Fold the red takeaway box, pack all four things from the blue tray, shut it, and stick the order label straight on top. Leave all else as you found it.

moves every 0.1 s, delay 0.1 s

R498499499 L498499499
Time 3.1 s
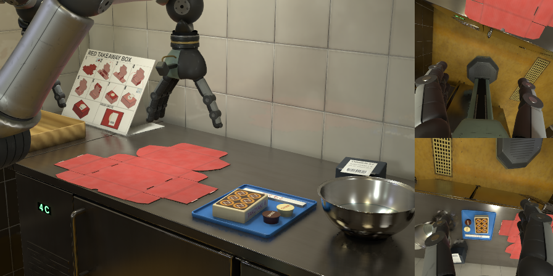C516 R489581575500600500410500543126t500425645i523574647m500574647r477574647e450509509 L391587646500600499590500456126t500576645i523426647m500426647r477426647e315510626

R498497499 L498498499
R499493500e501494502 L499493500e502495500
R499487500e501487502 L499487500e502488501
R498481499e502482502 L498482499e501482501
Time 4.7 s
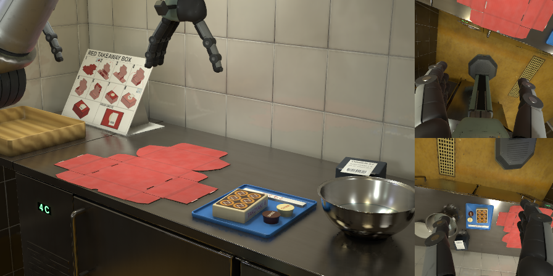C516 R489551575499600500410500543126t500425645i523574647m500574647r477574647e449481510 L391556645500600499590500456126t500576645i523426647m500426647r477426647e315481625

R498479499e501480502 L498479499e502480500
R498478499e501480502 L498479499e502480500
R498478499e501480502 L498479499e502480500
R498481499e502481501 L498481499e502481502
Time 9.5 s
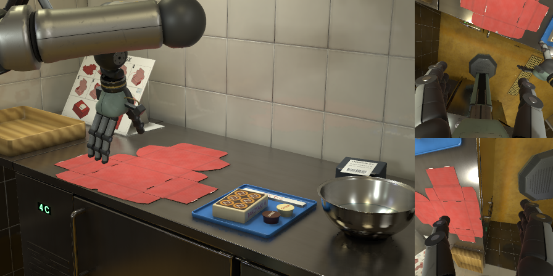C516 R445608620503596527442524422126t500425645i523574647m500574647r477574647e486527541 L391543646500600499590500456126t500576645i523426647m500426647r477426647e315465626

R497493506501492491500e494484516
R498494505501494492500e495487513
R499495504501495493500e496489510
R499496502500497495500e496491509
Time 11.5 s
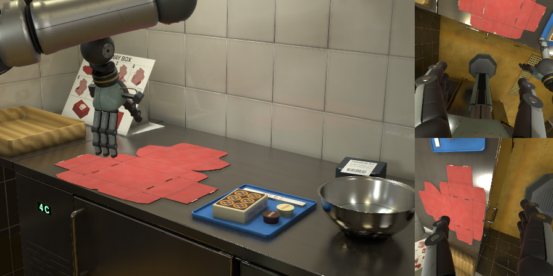C516 R447604623516594530455534417126t500425645i523574647m500574647r477574647e482517551 L394542647500600500588500452126t500576645i523426647m500426647r477426647e318465632

B545527449
B544526450
B537523457
B527517467
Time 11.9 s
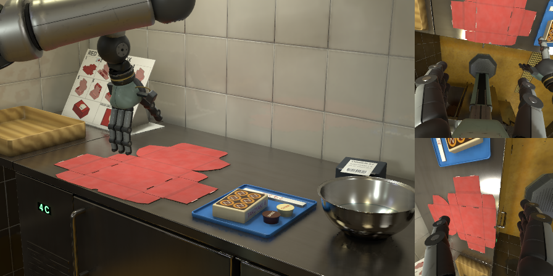C516 R458605631520594527444533424126t500425645i523574647m500574647r477574647e481517551 L409543663500600499580499440126t500576645i523426647m500426647r477426647e332466656

B514509482
hold
hold
hold
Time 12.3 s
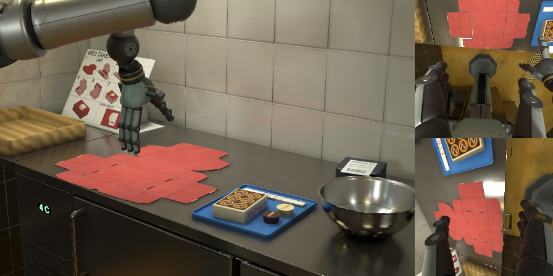C516 R463604631522594526439534428126t500425645i523574647m500574647r477574647e481516550 L416543666500600499576500435126t500576645i523426647m500426647r477426647e338465666

hold
hold
hold
hold
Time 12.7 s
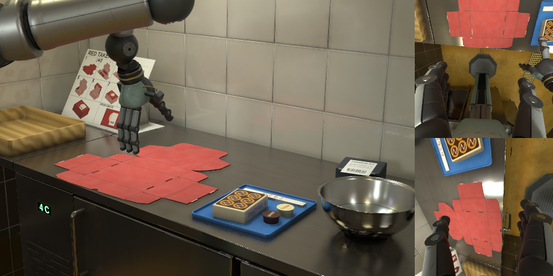C516 R462604630522594526439534429126t500425645i523574647m500574647r477574647e481517551 L416543665500600499576500435126t500576645i523426647m500426647r477426647e338465665

hold
hold
hold
L499506503500492500500t500499500i500501500m500501500r500501500
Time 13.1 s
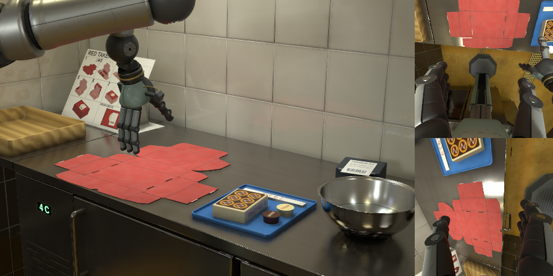C516 R462604630522594526439534428126t500425645i523574647m500574647r477574647e481517551 L416543665500600499576500435126t500576645i523426647m500426647r477426647e338465665

L500513507500484499500
L500516508500481499500t500496502i500502501m500502501r500502501
L500516507500481499500t500499500i500501500m500501500r500501500e503506507
L500515505500482499500e503505505
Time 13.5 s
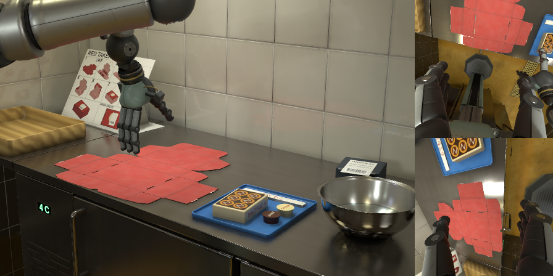C516 R462604630522594526439534428126t500425645i523574647m500574647r477574647e481517551 L416547668500600499587499450126t500574645i523427647m500427647r477427647e339468670

L500514505500482499500t500500499e504509510
L501515506500481499500t500498500i500501500m500501500r500501500e505512513
L501517507500481499500t500494502i500503501m500503501r500503501e505513512
L501517507500482499500t500499500i500501500m500501500r500501500
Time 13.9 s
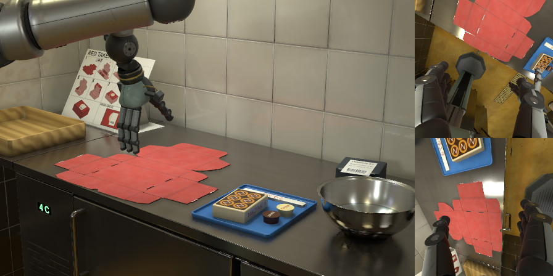C516 R462604630522594526439534428126t500425645i523574647m500574647r477574647e481516551 L418554670502600499597498477126t500573645i523428647m500428647r477428647e340472673

L500517507500482499500
L500517507500481499500t500499500
L500517506500481499500t500501499
L501517506500481499500t500499500i500501500m500501500r500501500
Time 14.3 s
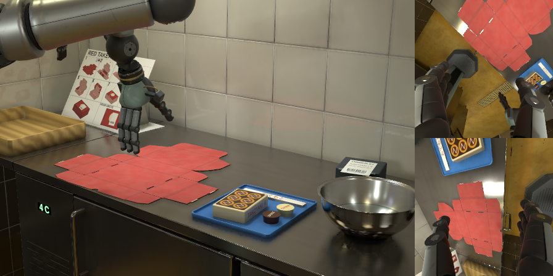C516 R462604630522594526439534428126t500425645i523574647m500574647r477574647e481517551 L419562674502600500600498505124t500571646i523430647m500430647r477430647e341477678

L501518506500482499500t500495502i500503501m500503501r500503501
L501518507500482499500t500501500i500499500m500499500r500499500
L501518507500481499500t500497500i500501500m500501500r500501500
L501518507500481499500t500502498i500500499m500500499r500500499
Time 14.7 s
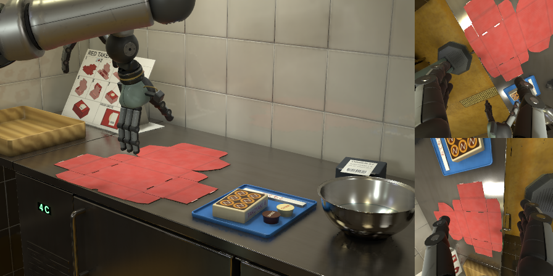C516 R462604630522594526439534428126t500425645i523574647m500574647r477574647e481517551 L420570677503600500594497533120t500569646i523431647m500431647r477431647e343483683

L501519507500481499500t500500499i500501500m500501500r500501500
L502519507500481499500t500494502i500503501m500503501r500503501
L502519507500482499500t500501500i500499500m500499500r500499500
L501519507500482499500t500497501i500501500m500501500r500501500
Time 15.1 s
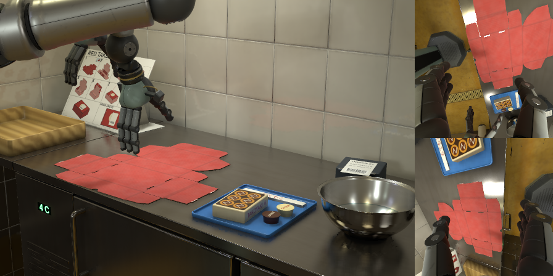C516 R462604630522594526439534428126t500425645i523574647m500574647r477574647e481517551 L421579680504600501581496559119t500569645i523431647m500431647r477431647e345490687

R499500502t500501500i500499500m500499500r500499500 L501520507500481499500t500502499i500499499m500499499r500499499
R500503514t500502501e498493515 L501520507500481499500e507513504
R501507527501499499500t500508503i500496502m500496502r500496502e496492527 L502519507501482499500t500496501i500502501m500502501r500502501
R502509533502499498500t500502500i500498500m500498500r500498500e496498531 L502519507501482499500t500500499i500502500m500502500r500502500
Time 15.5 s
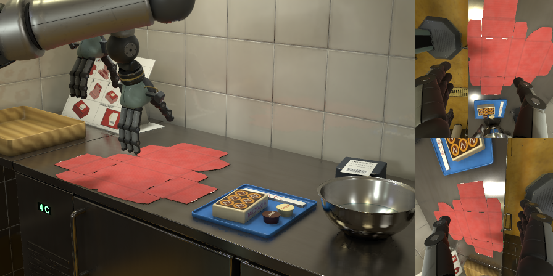C516 R463605633522594526439534428126t500425645i523573647m500573647r477573647e481515553 L423588683504600502561496579118t500568646i523432647m500432647r477432647e347496689

R503510532502499498500t500503499i500496500m500496500r500496500 L501521508500481499500t500497500
R503510529502499498500t500501498 L502520507500482499500t500502499i500499499m500499499r500499499
R502511528t500502499i500497499m500497499r500497499 L502520506500481499500t500501499
R502511526502500499500t500503499i500497499m500497499r500497499 L502520506500482499500t500498500i500501500m500501500r500501500
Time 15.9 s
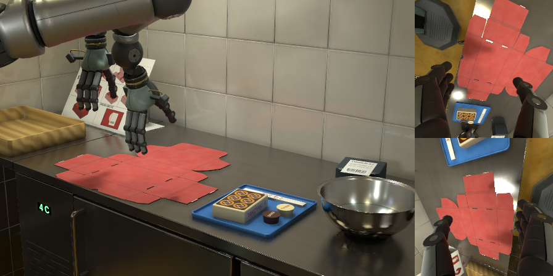C516 R464610647524593528441537428121t500430646i523569647m500569647r477569647e479516565 L424597687504600504536495593114t500566646i523434647m500434647r477434647e350502691

R502511525503500498500t500505500i500496500m500496500r500496500 L502521507500482499500t500500499i500501500m500501500r500501500
R502512523502499498500t500503500i500496500m500496500r500496500 L502521507500481499500t500499500
R502513522502499498500t500504500i500495500m500495500r500495500 L502521507500481499500t500495501i500503501m500503501r500503501
R501513521t500506500 L502520507500482499500t500500499i500502500m500502500r500502500
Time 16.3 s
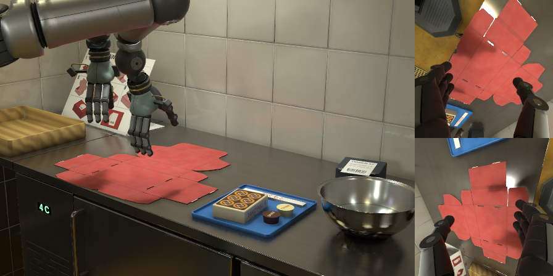C516 R466615658525592531442540429113t500434645i523564647m500564647r477564647e477520575 L426606690504600504508495600114t500566645i523434647m500434647r477434647e353510693

R501513520502499499500t500509500i500495500m500495500r500495500 L503521506500482499500t500497501
R501514518502499498500t500509500i500496500m500496500r500496500 L504522507500481499500t500502499i500500499m500500499r500500499
R501515516502499498500t500508500i500494500m500494500r500494500 L505522507499481500500t500498500i500502500m500502500r500502500
R501514514502499499500t500506500e495509514 L508523508499482500500t500497500
